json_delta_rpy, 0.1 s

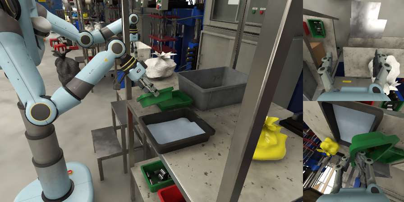R 511 -383 166, 60 -26 -76, -7 92 -38, 4. L 615 241 166, 0 0 -100, 0 100 0, 104. Camera 226 -1023 497, 34 82 -46, 93 -38 1

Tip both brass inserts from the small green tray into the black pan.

{"right": {"position": {"x": 0.5, "y": -21.0, "z": 3.6}, "rotation": {"roll": -5.7, "pitch": 0.6, "yaw": 0.3}, "grip": 0.00}}
